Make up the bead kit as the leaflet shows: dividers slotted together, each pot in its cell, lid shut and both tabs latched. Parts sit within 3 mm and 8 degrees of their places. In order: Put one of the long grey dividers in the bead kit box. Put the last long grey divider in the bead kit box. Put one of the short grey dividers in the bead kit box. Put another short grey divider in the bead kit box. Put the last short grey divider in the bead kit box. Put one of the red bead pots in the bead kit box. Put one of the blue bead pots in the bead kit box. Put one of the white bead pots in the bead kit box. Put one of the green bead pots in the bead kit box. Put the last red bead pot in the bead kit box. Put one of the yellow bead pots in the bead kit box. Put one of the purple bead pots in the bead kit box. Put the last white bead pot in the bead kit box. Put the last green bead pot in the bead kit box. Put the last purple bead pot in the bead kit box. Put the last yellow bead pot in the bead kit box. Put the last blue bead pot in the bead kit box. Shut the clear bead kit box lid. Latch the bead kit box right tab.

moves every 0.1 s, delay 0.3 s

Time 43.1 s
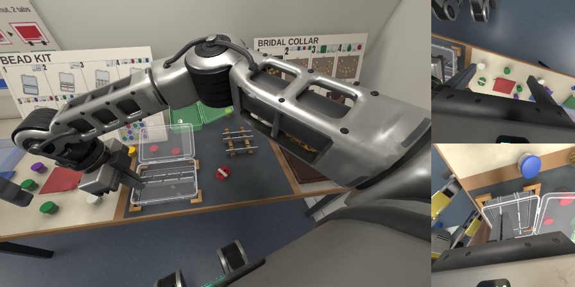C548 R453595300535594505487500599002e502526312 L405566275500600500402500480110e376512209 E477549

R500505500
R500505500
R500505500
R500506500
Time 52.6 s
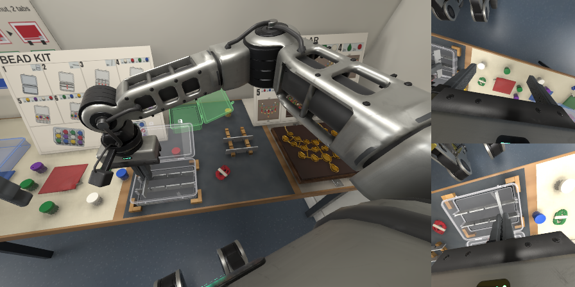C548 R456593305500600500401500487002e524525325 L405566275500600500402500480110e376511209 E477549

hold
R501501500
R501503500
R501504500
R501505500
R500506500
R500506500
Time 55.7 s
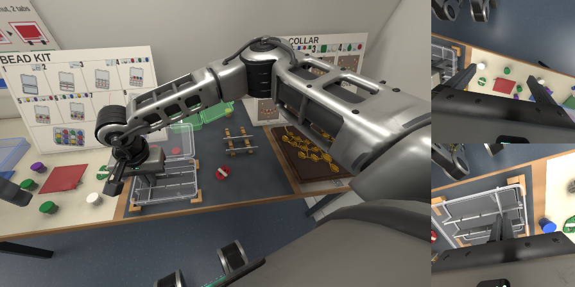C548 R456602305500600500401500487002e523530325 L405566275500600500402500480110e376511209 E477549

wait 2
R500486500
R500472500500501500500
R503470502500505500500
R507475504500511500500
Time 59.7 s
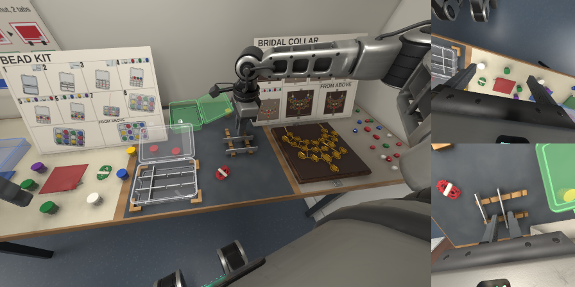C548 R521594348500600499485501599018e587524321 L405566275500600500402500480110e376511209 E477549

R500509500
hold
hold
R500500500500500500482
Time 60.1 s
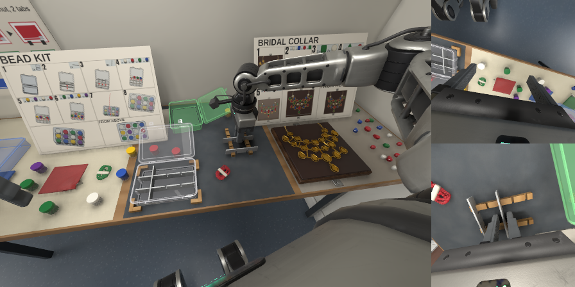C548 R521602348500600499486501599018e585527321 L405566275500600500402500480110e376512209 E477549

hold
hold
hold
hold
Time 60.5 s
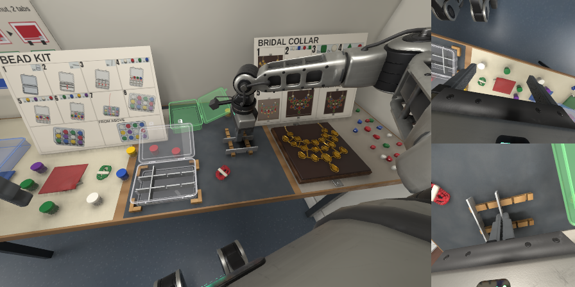C548 R521602348500600500486500599002e585527322 L405566275500600500402500480110e376511209 E477549

hold
R500489500
R500478500500499500500
R498473498500495500500
R496473497500490500500
R491476493500485500500
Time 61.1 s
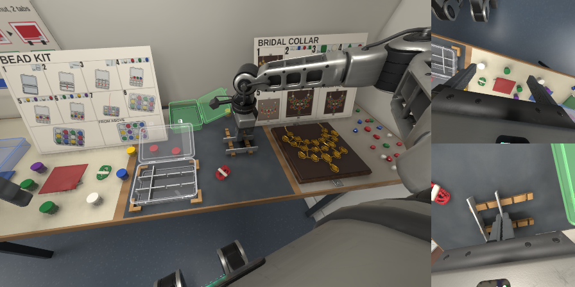C548 R521601348500600500486500599002e585526321 L405566275500600500402500480110e376512209 E477549

R485481488500482500500
R479489484500481499500
R475496482500481499500
R474500481500481500500
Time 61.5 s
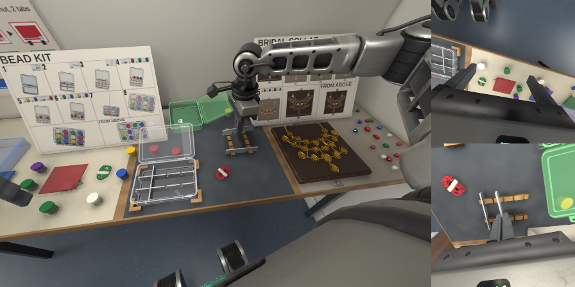C548 R519589346500600500472500596002e586522321 L405566275500600500402500480110e375512209 E477549

R475501480499481501500
R475500480499481501500e478496507
R474500481500482500500
R474500481500482500500
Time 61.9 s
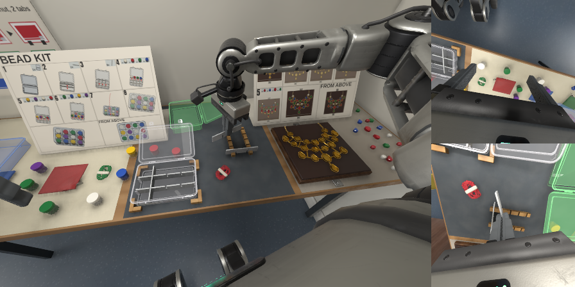C548 R509586338501600500445500584002e578521324 L405566275500600500402500480110e376511209 E477549

R475500480500481500500
R475500480500481500500
R474500480500481501500
R474500481500481501500
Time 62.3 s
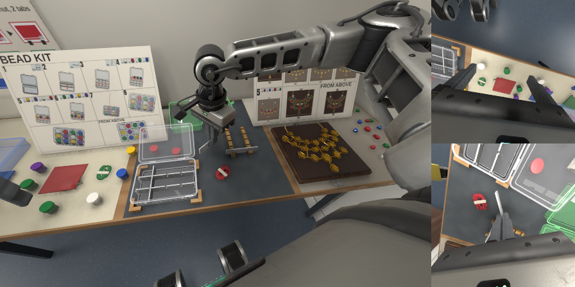C548 R497586330501600500424501565002e568520327 L405566275500600500402500480110e376511209 E477549

R474500481500481500500
R474500481500482500500
R474500480500482500500
R475500480500481500500
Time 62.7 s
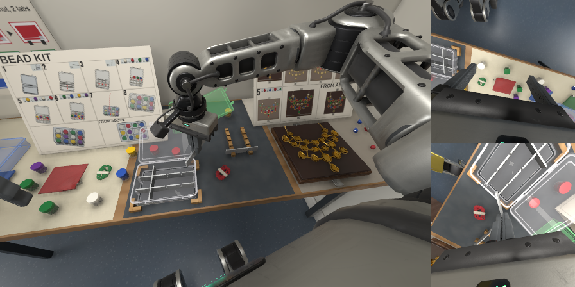C548 R485586320500600500407500536002e553520329 L405566275500600500402500480110e376511209 E477549

R475500481500481501500
R476503482500482501500
R480507484500483500500
R488514491500489500500
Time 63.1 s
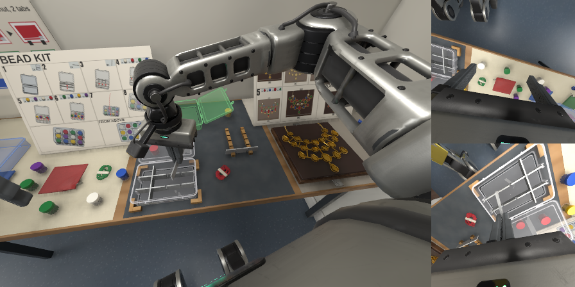C548 R475586312501600500401501512002e543521329 L405566275500600500402500480110e376511209 E477549

R496519498500495500500e494507499
R500513500
R500504500
hold
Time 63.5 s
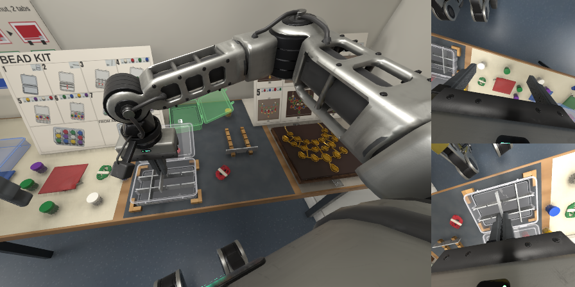C548 R466590306500600501401501488002e534523328 L405566275500600500402500480110e376511209 E477549

hold
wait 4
R500501500
R500503500499500501500
R500505500
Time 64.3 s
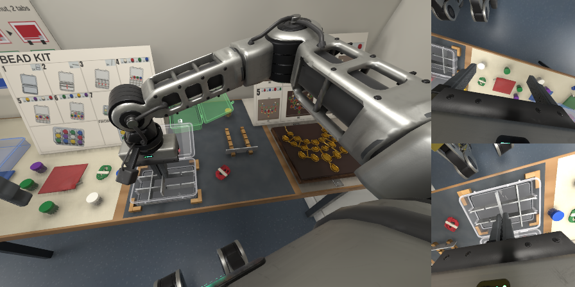C548 R466593306500600500401501487002e533524328 L405566275500600500402500480110e376511209 E477549

R500505500500500500500
R500505500
R500505500
R500506500
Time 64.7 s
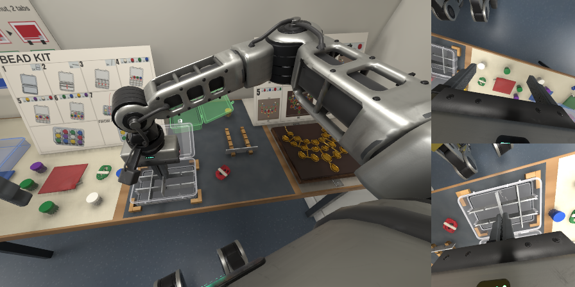C548 R466594306500600500401500487002e534525328 L405566275500600500402500480110e376511209 E477549

R500506500
R500505500
R500505500
R500505500
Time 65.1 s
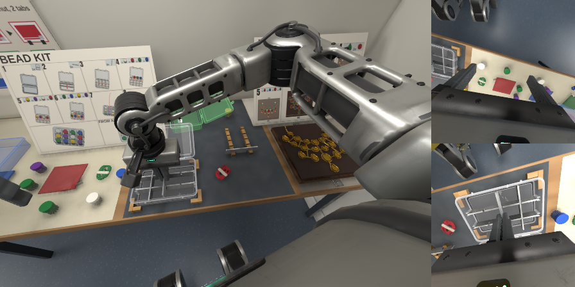C548 R466597306500600500401500487002e533526328 L405566275500600500402500480110e376511209 E477549

R500505500
R500505500
R500506500
R500506500
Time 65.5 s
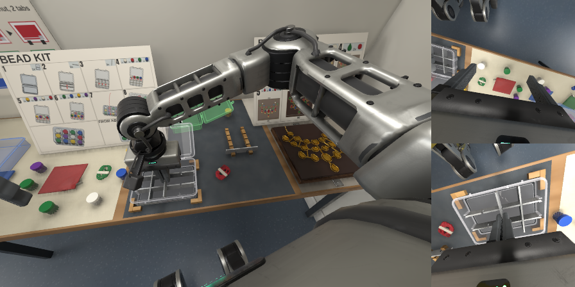C548 R466599306500600500401500487002e533527328 L405566275500600500402500480110e376511209 E477549

R500505500
R500505500
R500504500
R500500500
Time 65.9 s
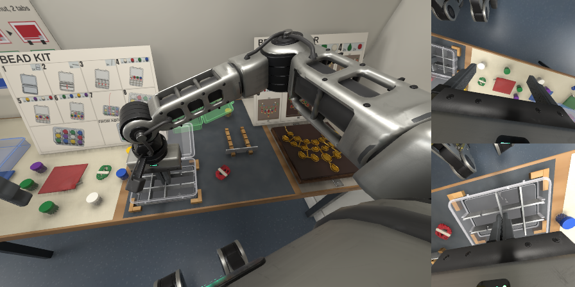C548 R466601306500600500401500487002e533529328 L405566275500600500402500480110e376511209 E477549

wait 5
R500500500500500500514
hold
hold
hold
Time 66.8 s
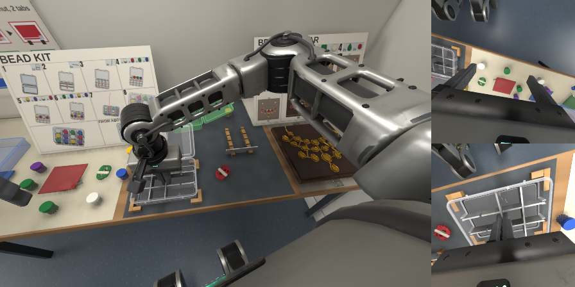C548 R466602306500600500401500487002e533529328 L405566275500600500402500480110e376511209 E477549

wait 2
R500486500
R501472500500501500500
R504473502500506500500
R510482505500511500500
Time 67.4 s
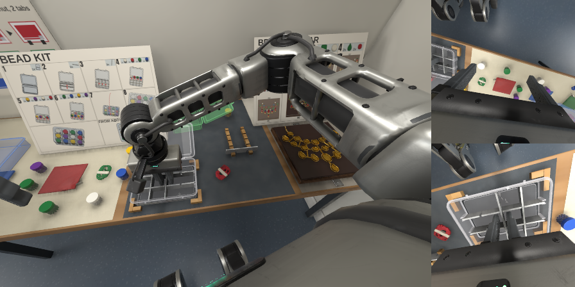C548 R466602306500600500401500487016e533528328 L405566275500600500402500480110e376511209 E477549

R516489508500515500500
R520495511500517500510
R522499512500518500500
R524500512500519500500
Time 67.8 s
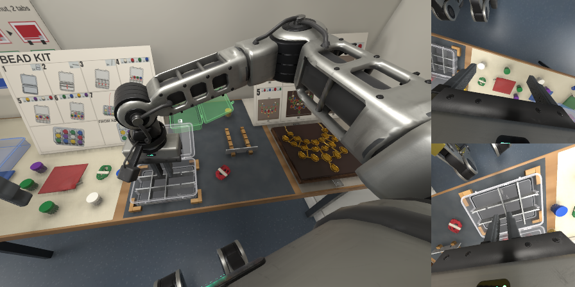C548 R469591307500600500400500498016e538523329 L405566275500600500402500480110e376511209 E477549

R524500512500518499500
R524500512499518499500
R524500512499518500500
R524500512500518500500
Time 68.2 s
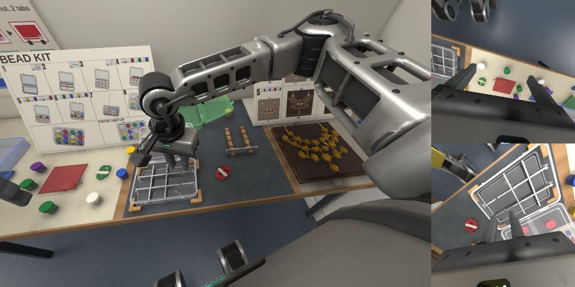C548 R478590312499600500403499523026e547523330 L405566275500600500402500480110e376511209 E477549

R523500512501518500500
R523500512500518500500
R524500513500518500500
R524500512500518499500e524495494
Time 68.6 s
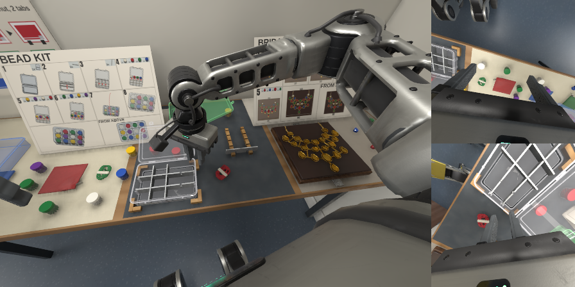C548 R489590317500600500413500549026e559523329 L405566275500600500402500480110e376511209 E477549

R524500512500518499500e523496494 Le500500500
R523500512500518500500
R524500512500518500500
R524501512500518500500
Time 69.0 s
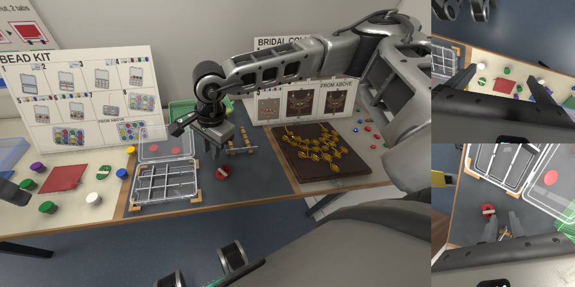C548 R499590323500600500430500571026e570521327 L405565275500600500402500480110e375511209 E477549

R524500513500518500500
R524500512500518500500
R523500512500517499500
R521500511500516499500
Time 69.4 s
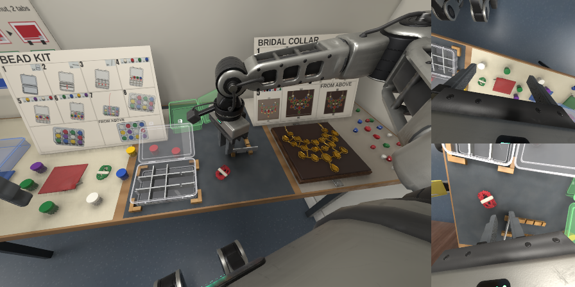C548 R511591328499600500455500589026e583523322 L405566275500600500402500480110e376512209 E477549

R517500509500513500500
R512500506500509500500
R506500503
R502500501500501500500
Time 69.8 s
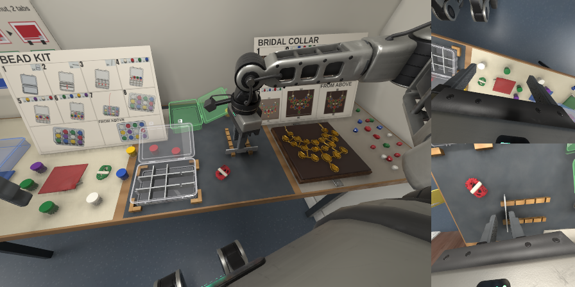C548 R520591333500600500477500597026e589523319 L405566275500600500402500480110e376512209 E477549

hold
hold
hold
hold
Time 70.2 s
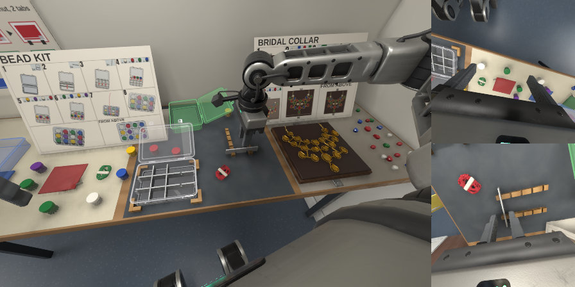C548 R523590335500600500485500599026e592524317 L405566275500600500402500480110e376512209 E477549

hold
R499509500500501499492
R499519500
R499524500500501500500
R499523500e496505502
R500517500
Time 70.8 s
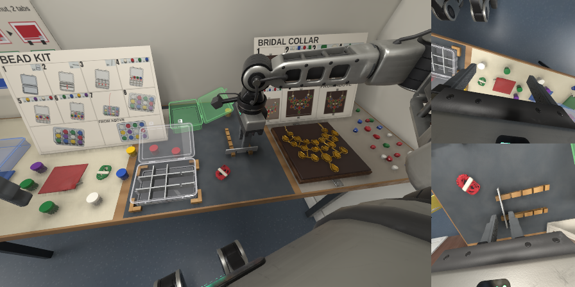C548 R523593335501600500486500599018e592524318 L405566275500600500402500480110e376512209 E477549

R500509500
hold
hold
R500500500500500500482
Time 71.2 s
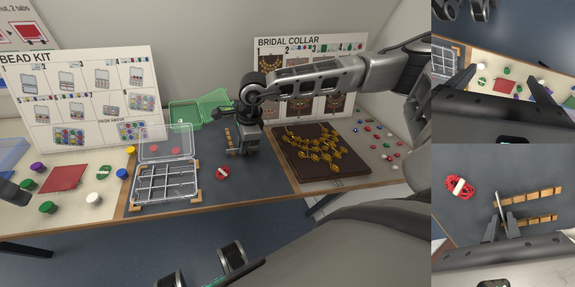C548 R523602335500600500486500599018e590527319 L405566275500600500402500480110e376511209 E477549

hold
hold
hold
hold
